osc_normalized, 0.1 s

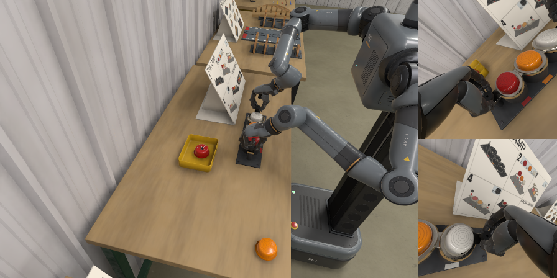R 469 -50 77, 1 0 -100, 85 -53 0, 18, tips 16 30 123, 25 64 124, 6 64 124, -13 42 57. L 467 220 77, 0 1 -100, -98 20 0, 18, tips 17 -31 123, 25 -65 124, 6 -65 124, -14 -42 57. Base. Camera 487 960 767, 15 -72 -68, -97 -23 3

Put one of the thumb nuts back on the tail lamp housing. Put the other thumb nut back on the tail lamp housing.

[0.000, 0.000, 0.000, 0.000, -0.004, -0.195, 0.94, 0.000, 0.000, 0.000, 0.000, 0.000, 0.000, 0.000, 0.000, 0.000, 0.000, 0.000, 0.000, 0.000, 0.000, 0.000, -0.002, 0.005, -0.195, 0.94, 0.000, 0.000, 0.000, 0.000, 0.000, 0.000, 0.000, 0.000, 0.000, 0.000, 0.000, 0.000, 0.000, 0.000, 0.000]
